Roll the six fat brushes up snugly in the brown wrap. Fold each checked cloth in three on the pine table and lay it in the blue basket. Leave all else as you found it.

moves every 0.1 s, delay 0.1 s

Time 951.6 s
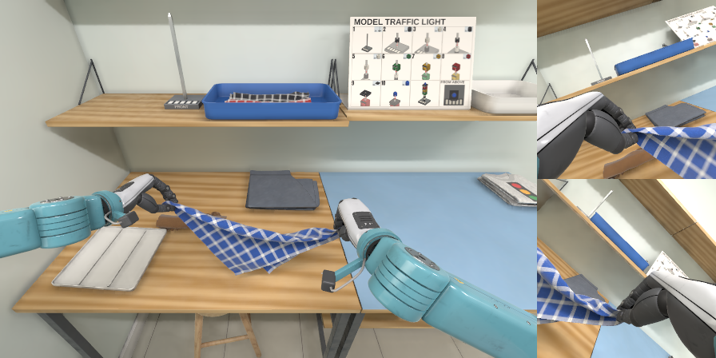C534 R543597344500584554499446584000t513541625i520550625m504548625e609592272 L446597363541582541508541409000t516462624i521447625m504447624e380550269 E500534

R499502493501500500500 L497501490502499505500
R499502493 L498502490502499504500e497498495
R500503493 L498502490502499504500
R500502493 L497502490502499505500
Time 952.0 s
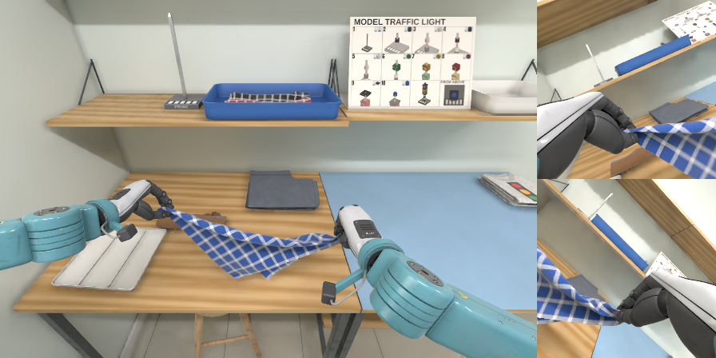C534 R543597341500583555499445583000t513541625i520550625m504548625e610593270 L444597359534583544507545411000t516462624i521447625m504447624e379550267 E500534

R499502494501500500500 L498502490502499505500
R499502495 L498501492502499504500
R500502496 L498501494
R500501497 L499501496501500502500
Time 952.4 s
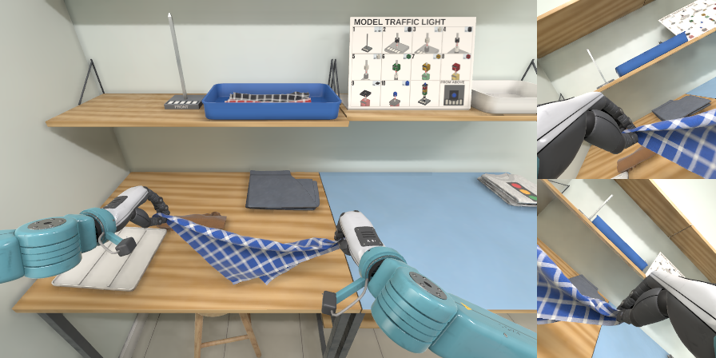C534 R543598338500583556500444583000t513541625i520550625m504548625e610594269 L443598355528584547505548412000t516462624i521447625m504447624e378550265 E500534

L500501498500500501500
hold
hold
hold
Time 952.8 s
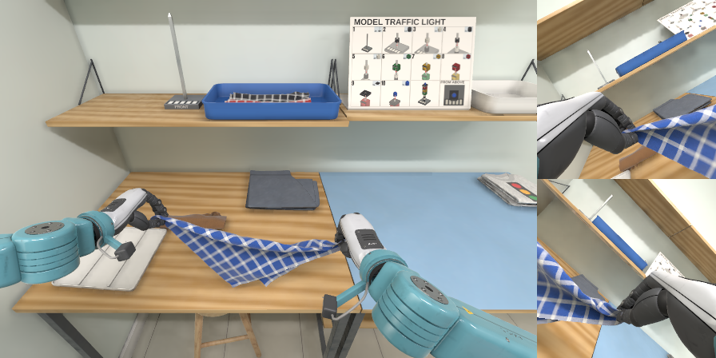C534 R543599338500583556500444583000t513541625i520550625m504548625e610594268 L443598355527584547505548412000t516462624i521447625m504447624e377550265 E500534

hold
hold
hold
hold
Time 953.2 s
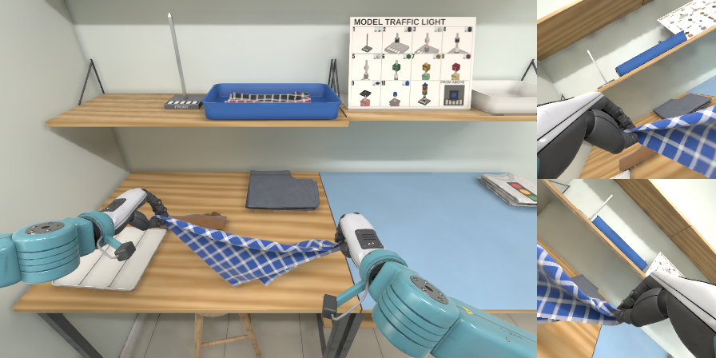C534 R543599338500583556500444583000t513541625i520550625m504548625e610594269 L443598355527584547505548412000t516462624i521447625m504447624e377550265 E500534

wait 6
Le500512497
Le499518494
Le499519493
L499499500501500500500e500517494
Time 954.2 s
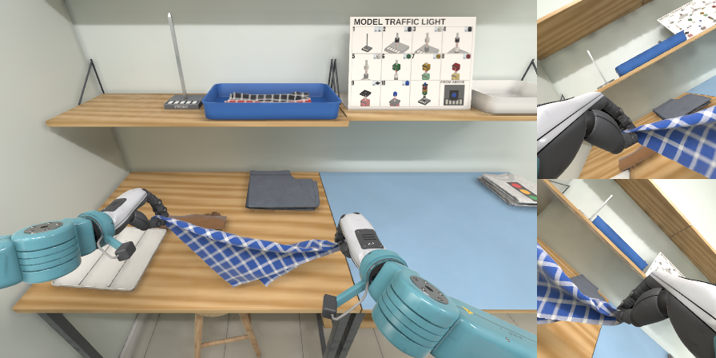C534 R543599338500583556500444583000t513541625i520550625m504548625e610594269 L443598355527584547504548412000t516462624i521447625m504447624e377556263 E500534

Le501516495
Le502518495
Le502518495
Le503518495
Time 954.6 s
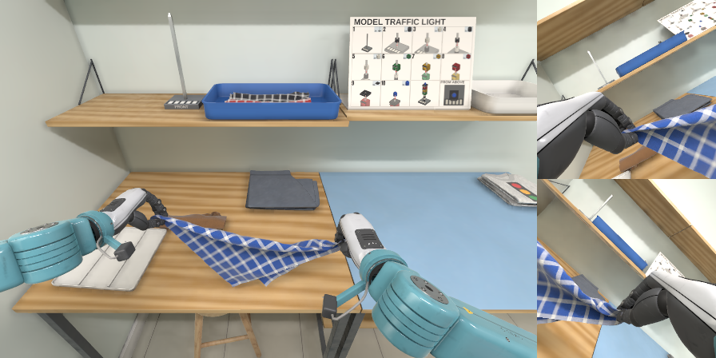C534 R543598338500583556500444583000t513541625i520550625m504548625e610594269 L443598355527584547504548412000t516462624i521447625m504447624e378563260 E500534

Le504519495
Le505521495
Le506523495
L500500501e508524495
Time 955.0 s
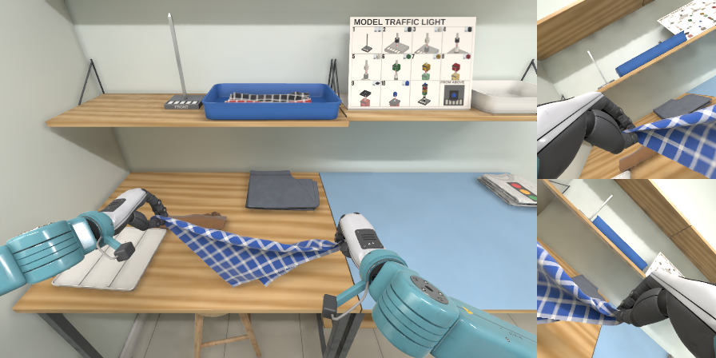C534 R543598338500583556500444583000t513541625i520550625m504548625e610594269 L443598355527584547504548412000t516462624i521447625m504447624e379572258 E500534

Le510525495
Le511526494
Le514528494
L500500500500499500500e517530494
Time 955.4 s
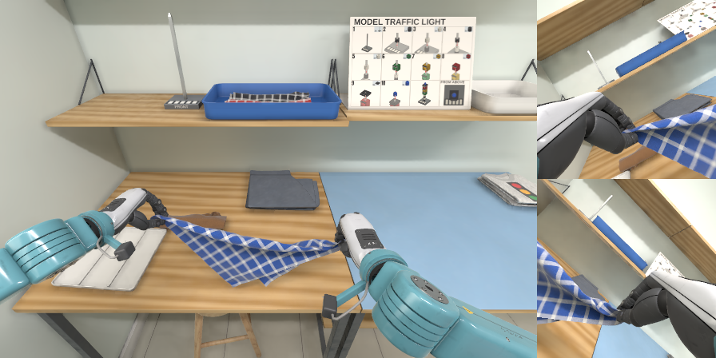C534 R543598338500583556500444583000t513541625i520550625m504548625e610594269 L443598355528584547504548412000t516462624i521447625m504447624e384583255 E500534

L499500500e516526495
Le509515498
hold
hold
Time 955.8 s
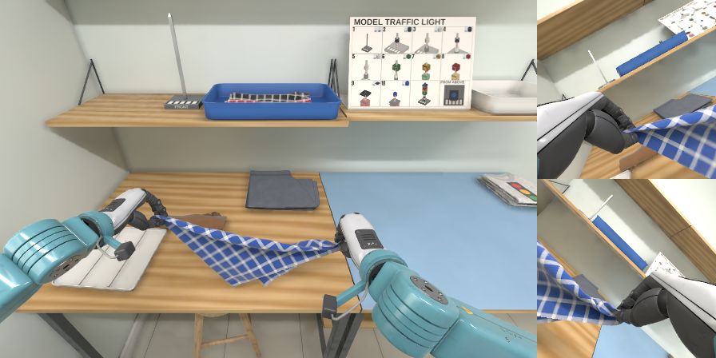C534 R543598338500583556500444583000t513541625i520550625m504548625e610594269 L443598355527584547505548412000t516462624i521447625m504447624e388590254 E500534

hold
hold
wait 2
R500501499 L500501498500500501500
R500502497499500499500 L500502496499500502500
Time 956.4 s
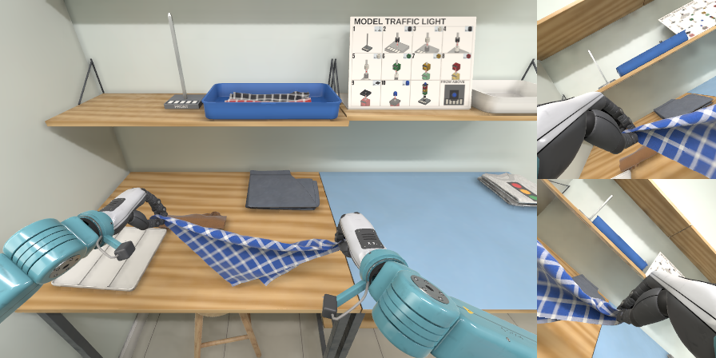C534 R543598338500583556500444583000t513541625i520550625m504548625e610594268 L443598354527584547505548412000t516462624i521447625m504447624e388590254 E500534

R500503495497500499500 L500503493499499503500
R500504495496500500500e502497500 L499504491499499504500
R501505494496500500500e503497500 L499505489498498505500
R501506493495500500500 L500506488497498505500
